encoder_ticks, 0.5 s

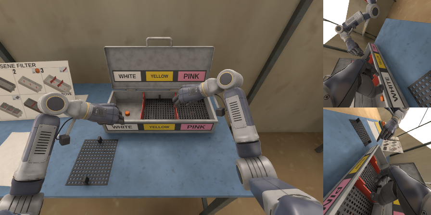R joints 19 49 -25 78 59 -89 -78, 593 -100 153, 43 9 -90, -3 100 8, 28, tips 15 25 125, 24 69 125, 7 68 125, -10 41 66, -22 40 59. L joints 54 44 -50 99 75 -89 -77, 495 189 140, 44 -8 -90, 2 100 -7, 16, tips 15 -25 124, 15 -69 126, 6 -43 74, -10 -40 66, -21 -39 60. Torso joints 552. Base. Head 0 45. Camera 115 0 616, 70 0 -71, 0 -100 0
2260,2605,1759,2939,2717,1039,1163,28,15,25,125,24,69,125,7,68,125,-10,41,66,-22,40,59,2663,2544,1473,3179,2901,1035,1174,16,15,-25,124,15,-69,126,6,-43,74,-10,-40,66,-21,-39,60,552,0,0,2048,2047,2561

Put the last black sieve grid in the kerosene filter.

2249,2546,1745,3081,2714,966,1298,28,15,25,125,25,69,125,6,68,125,-10,41,65,-21,39,59,2809,2494,1505,3149,2924,995,951,15,16,-24,124,15,-68,126,6,-44,74,-10,-40,66,-21,-39,60,553,0,0,2048,2046,2561
